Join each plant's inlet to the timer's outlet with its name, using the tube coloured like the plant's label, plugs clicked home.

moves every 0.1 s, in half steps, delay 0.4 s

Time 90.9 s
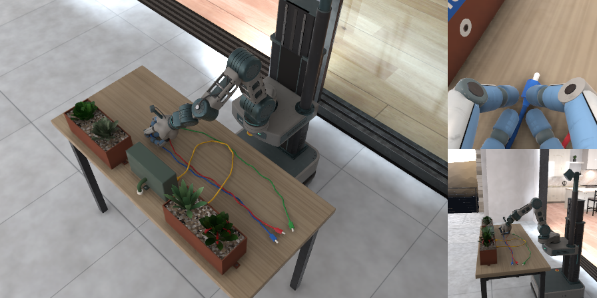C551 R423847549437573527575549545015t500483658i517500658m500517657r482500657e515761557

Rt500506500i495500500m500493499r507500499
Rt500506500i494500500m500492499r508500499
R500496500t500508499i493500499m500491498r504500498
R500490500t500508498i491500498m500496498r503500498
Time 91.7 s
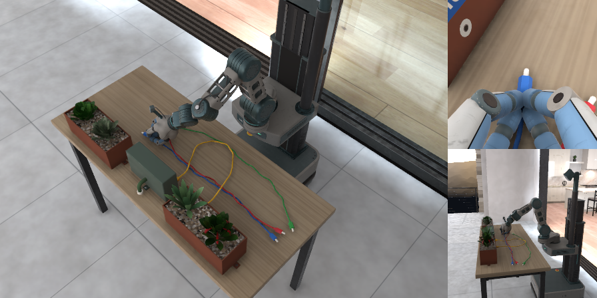C551 R423846549437573527575549545003t500491660i511500660m500513661r486500660e516761558

R500472500m500481490r519500490
Ri482500490
hold
hold
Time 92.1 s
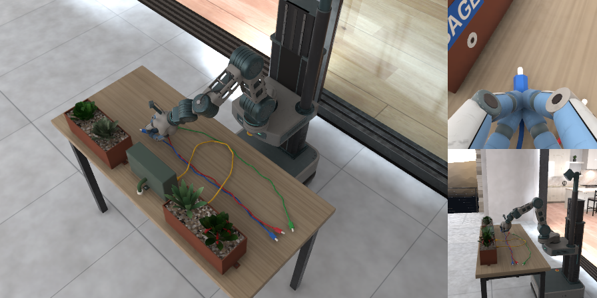C551 R423838549437573526575549545001t500492660i511500660m500512660r487500660e519760560

hold
hold
hold
hold
hold
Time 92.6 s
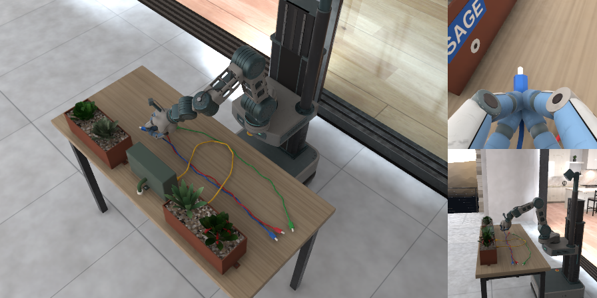C551 R423837549437573527575549545000t500492659i511500660m500512660r487500660e520760560

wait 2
R494498510500488498500
R490498517500476498500
R488500519500468498500
R491500514500464498500
R492498516500464498500
R492498516500464498500
R489500513498462499500
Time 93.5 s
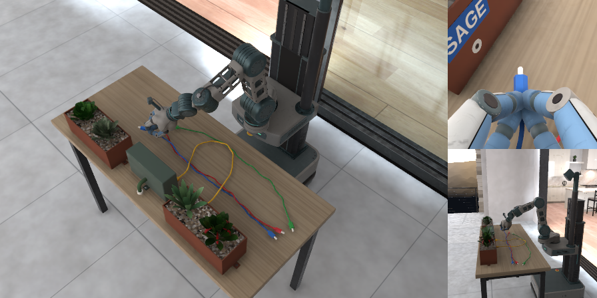C551 R421837551435573519570548553000t500492659i511500660m500512660r487500660e522759565

R489500513498462499500
R487500513500462498500
R487500513500462498500
R487500513500462498500
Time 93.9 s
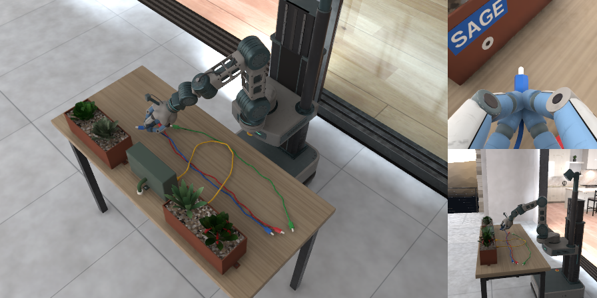C551 R419837553433574501553547570000t500492659i511500660m500512660r487500660e525758573

R486500511500464498500
R486502511500464498500
R484502510500462498500
R483500508500462498500
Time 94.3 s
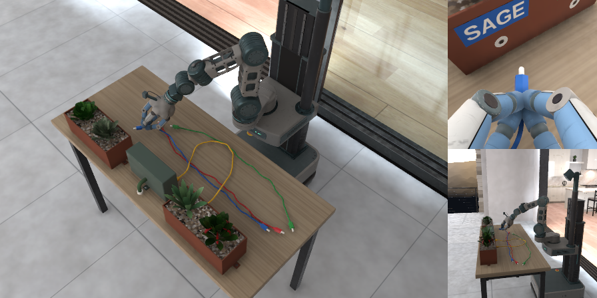C551 R417837556436575483532547582000t500492659i511500660m500512660r487500660e523758577

R481502507500464500500
R476506502500466500500
R466508496500470498500
R464510486500482498500
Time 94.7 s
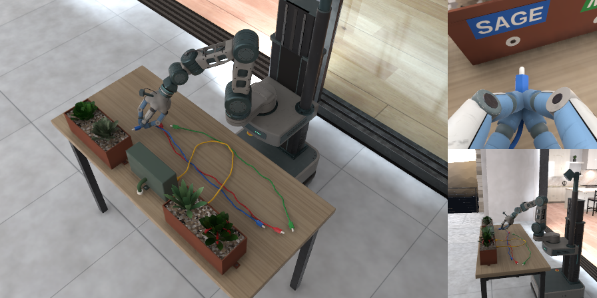C551 R414837557444575466509546588000t500492659i511500660m500512660r487500660e514758582

R469510481
R484506483
hold
R500498500
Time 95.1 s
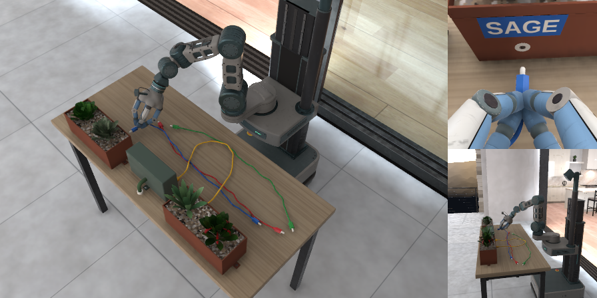C551 R408838557453576455489546588000t500492659i511500660m500512660r487500660e500758587

hold
hold
hold
hold
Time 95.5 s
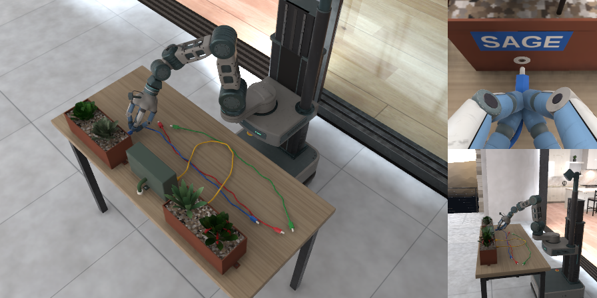C551 R405839554454576454488546588000t500492659i511500660m500512660r487500660e498759587

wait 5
R496500499500496500500
R493500497500494500500
R493500496
R494500493500498500500
R494500493
R492500494
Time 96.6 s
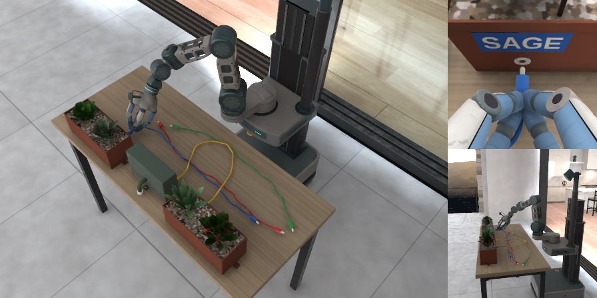C551 R404839554455576453487546588000t500492659i511500660m500512660r487500660e496759587

R492498494
R492500494
R492498492t500512494i483500491m500483491r517500491
R491498490t500510495i487500493m500486493r514500493
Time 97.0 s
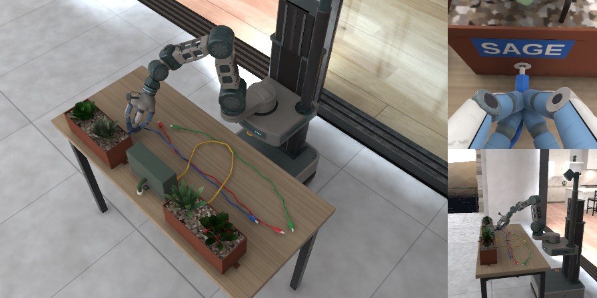C551 R403839552455576453486546588000t500492659i511500660m500512660r487500660e495759587

R489498488
R489500488i486500493m500485493
R489498486i486500493m500486493
R488498484
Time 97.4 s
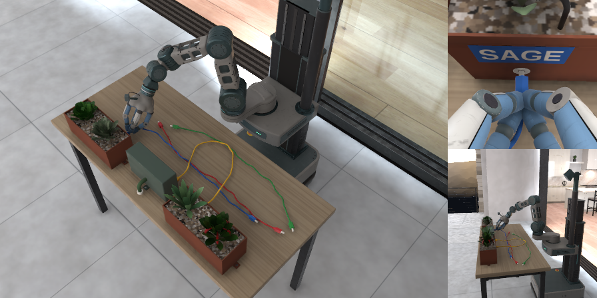C551 R402839551455576453486546588001t500492660i511500660m500512660r487500660e494759587

R488498482
R485498481
R484498477m500485493
R500502500500500500500
